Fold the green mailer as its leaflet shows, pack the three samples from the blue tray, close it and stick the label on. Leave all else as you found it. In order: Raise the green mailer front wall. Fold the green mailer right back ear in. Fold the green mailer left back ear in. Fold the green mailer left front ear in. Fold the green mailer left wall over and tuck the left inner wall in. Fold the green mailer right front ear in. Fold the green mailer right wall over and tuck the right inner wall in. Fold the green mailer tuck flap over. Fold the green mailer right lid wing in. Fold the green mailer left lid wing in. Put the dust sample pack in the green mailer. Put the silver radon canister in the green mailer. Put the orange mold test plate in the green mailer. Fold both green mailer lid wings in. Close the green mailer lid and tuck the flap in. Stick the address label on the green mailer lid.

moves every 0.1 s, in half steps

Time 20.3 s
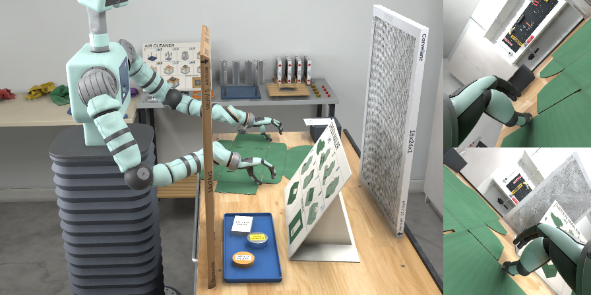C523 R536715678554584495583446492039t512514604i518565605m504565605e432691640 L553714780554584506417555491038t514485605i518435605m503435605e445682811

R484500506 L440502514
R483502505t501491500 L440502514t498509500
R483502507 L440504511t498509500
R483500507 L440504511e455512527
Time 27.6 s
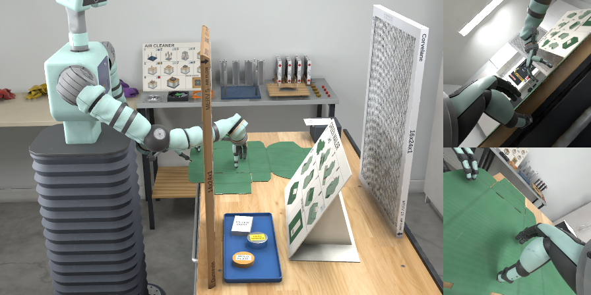C523 R515716719500600500530500595070t512498605i518580605m503580605e445669666 L472720749578562487439579510040t513488604i518435605m503435605e387697821

R497518500 L513496499e518496502
hold
R497508497m500501501
Rt501501500
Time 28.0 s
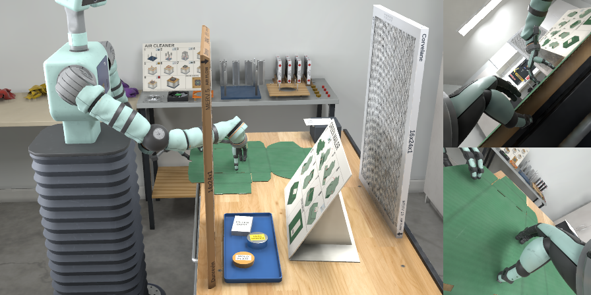C523 R515717719501600501530499595070t512498604i518580605m503580605e445669667 L473720749578562487439579510040t513488604i518435605m503435605e389696821

hold
Rt501501500
R497510497t501501500 L499486499501502501500
R497516497m500501501 L496466498501502504500
R497518497 L501452499501500513500
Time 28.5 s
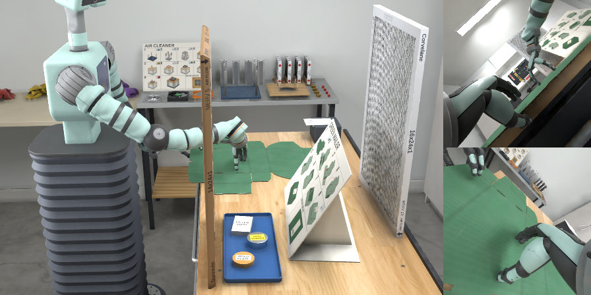C523 R515718719501600501531499595071t512497604i518580605m504580604e445669667 L473717749576563487438578511040t513488605i518435605m503435605e389696822

Rt501502501m499502502 L516446499504498523500
L527446497506500527500t500498500
Rt502502501 L534450496506500527500t499496500e548492494
L543458497505500530500t499494500
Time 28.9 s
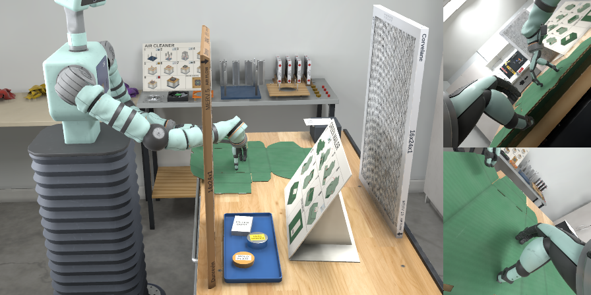C523 R515717719501600501531499595070t512497605i518580605m503580605e445669667 L477707749563577489425564513044t513492605i518435605m503435605e395695821

Rm500503501 L550466496505500533500
Rt503502500 L554474497507500534500t500492499
Rm501503501 L558482496507500534500t500490499
L561490496505500533500t501489499
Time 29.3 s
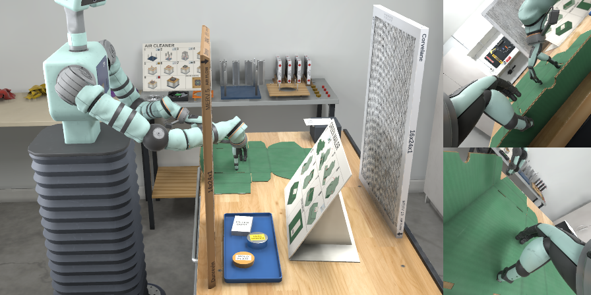C523 R515717719501600501531499595070t512498604i518580605m503580605e445669667 L487702749542590493411543516044t511492604i518435605m504435605e409692816

L560498498505498533500t501489499e570474470
L560508498504498529500t502489499
L557516498505498520500
L551524500502500511500t503490499
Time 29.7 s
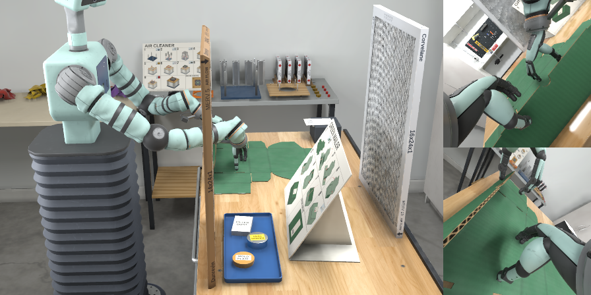C523 R515717719501600501531499595070t513498604i518580605m503581605e445669667 L498704749523597496404523517041t511488604i518435605m503435605e422687810

Rm501503502 L545532500t503490500
R496518498 L538534501500498500500t503491500
L525530501
Rm502502501 L518532502
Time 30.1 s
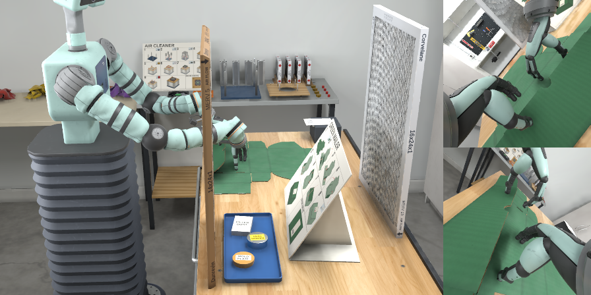C523 R515717719502600501531498595070t512499604i518580605m502583606e445669667 L504707748520598497404520517043t511491604i518435605m503435605e426685808

Rt503500501 L517532504t504487499
Rm503499500 L511520506500496500500t505494500i500493500m500493500
L500500506500492503500t505501501i500487500m500487500
Rt502502500i500499500m501501500 L490482504500490506500t505510502i500483500m500483500
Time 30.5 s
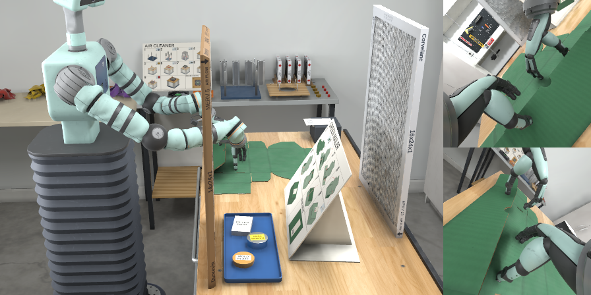C523 R515717719501600501531499595072t514497605i518580605m504582605e445669667 L504708749517598498403518515049t512490604i518428605m503428605e426685807

Rt500511501i500494501m499499501 L484468501500488506500t504518500i500486500m500483500
Rt499520501i500489501m498497501 L485458498500486506500t503519497i500491499m500488500
Rm498496501 L490452498501484507500t501514496i500494499
Rt499516501i500493501m499496501 L499456499501486507500t500509496e517492471
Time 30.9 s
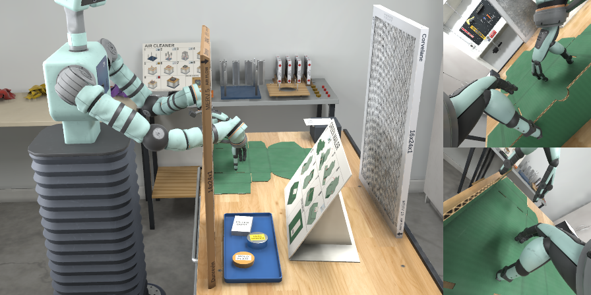C523 R515717719501600501530499595067t514500605i518576606m504582605e445669667 L500699749512599499401512505080t517511603i518414605m503411605e426686801

Rt499511500i500496500m499497500 L504468499501488507500t498505497e521486484
Rt499507500i500499500m499498500 L504478499501492504500t497500500e516488491
Rt499503500i500501500m499499500 Lt498497502
Rt499501500i500502500m500499500 Lt499496502
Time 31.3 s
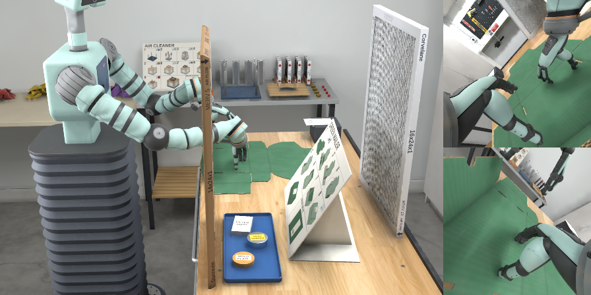C523 R515717719500600500530499595063t514502605i518575606m504580605e445668667 L501694749509600500400509500080t514514602i518412605m503411605e429684799

Rt499500500i500503500
Rt499499500 Lt499498501
hold
Rt499498500i500504499 L503500500
Rm499500500 L506500500
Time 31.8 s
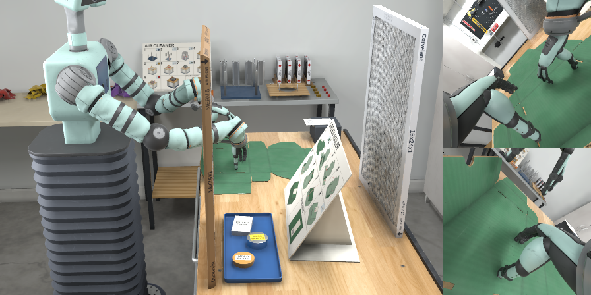C523 R515717719500600501530499595063t514502605i518575606m504580605e445668667 L501694749509600500400509500080t513511603i518412605m503411605e429684799

hold
Rt499498500m500501501
Rm500501501
hold
R498514491501502501500
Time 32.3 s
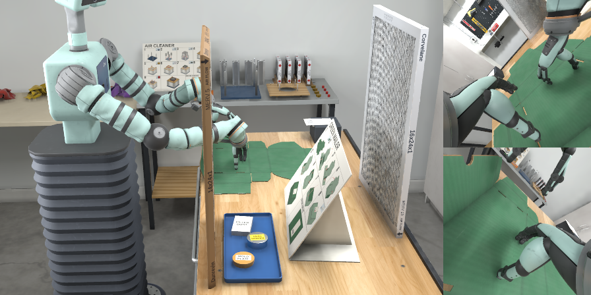C523 R515717720500600500531500595066t514501605i518579605m504579605e445668667 L501694749509600500400509500080t513510603i518412605m503411605e429684799

R497492484507512496500
R496468477512524492500 L503500492
R499444472516528491500t499497499i500501500 L510510454500502508500e531474483
R499436469516528491500t499501500i500497500m500497500 L512524420501502516500e557448474
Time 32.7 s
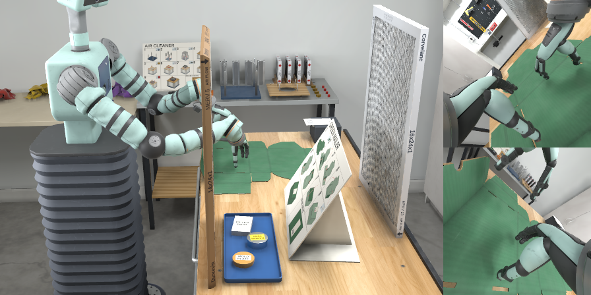C523 R516712716505600507544492589068t513499605i518579605m504580605e440673658 L503696744506600500400506501080t513510603i518412605m503411605e432682798

R503442468516530491500t500503501i500496501m500499500 L510552430501502513500e549452483
R508450466515530490500t500517501i499487501m500494500 L501576456e519480491
R509454465515528490500t500502500i500499500m500499500 L489578478499500501500e496506496
R511456464515528490500t500512500i500491500m500495500 L475566490
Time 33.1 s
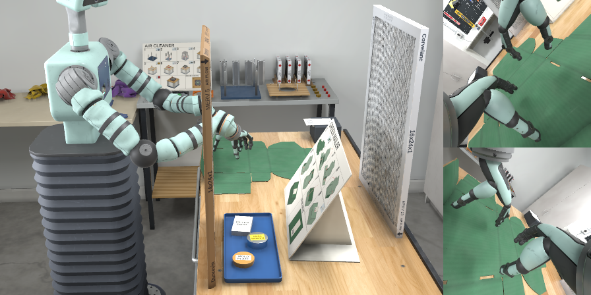C523 R518700708515598516561478576053t513509606i517571606m504576605e435676650 L503711733500600501400500501080t513510603i518412605m503411605e437677794

R511460461515528490500t500494499i500505499m500499500 L462538499
R507466459515528490500t500495499 L453510502
R504476459514526485500m500501500 L450498501
R502480463512526481500i500502500 L450498501
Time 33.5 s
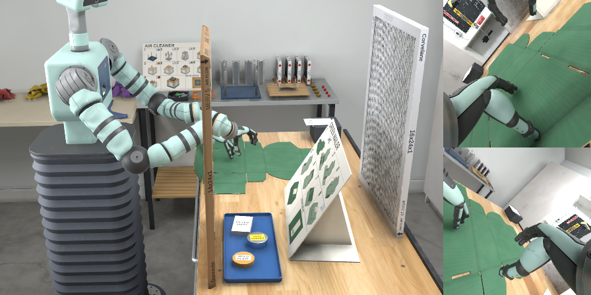C523 R521693699528593522573465558059t513504605i517575605m504575605e429679645 L494716733500600500400500501080t513510604i518412605m503411605e432682796

R501484465511524479500 L450498501
R498488464511524479500 L453498502e480516507
R498490464511524479500 L464498502
R498492464511524479500 L476498503t500502499
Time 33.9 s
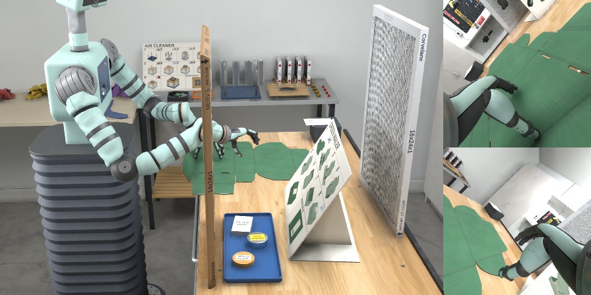C523 R521690691546586523576449540060t513503605i517576605m504575605e420686645 L485716733500600500400500501080t513510604i518412605m503411605e427686798

R499492472509520484500
R500494479506514489500
R499496490503508495500 L499498501
hold
